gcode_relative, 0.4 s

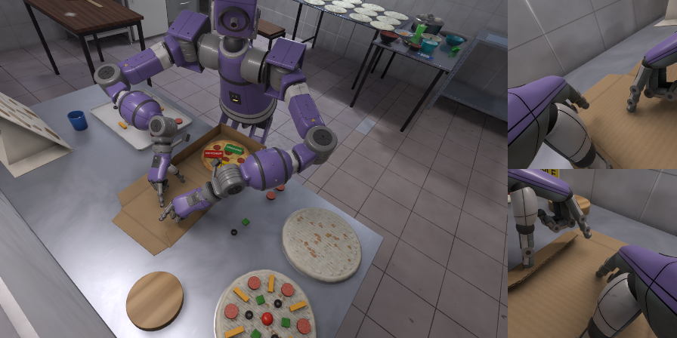R 508 -9 13, 0 38 -92, 100 -3 -1, 72, tips 15 -12 122, 15 106 123, 6 43 74, -10 41 66. L 580 72 35, -2 -30 -95, -79 59 -17, 69, tips 19 10 124, 15 -105 124, 6 -43 74, -10 -40 66. Base. Camera 959 380 759, -67 -18 -72, -38 92 12

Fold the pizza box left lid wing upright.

T1 G91 G1 X0.0 Y0.0 Z0.0 A0.0 B0.0 C0.0 S57.0
T1 M100 (thumb) -0.6 1.3 0.6
T2 G91 G1 X5.4 Y24.7 Z13.6 A0.0 B0.0 C0.0 S65.8
T2 M100 (thumb) -2.9 1.5 -0.8
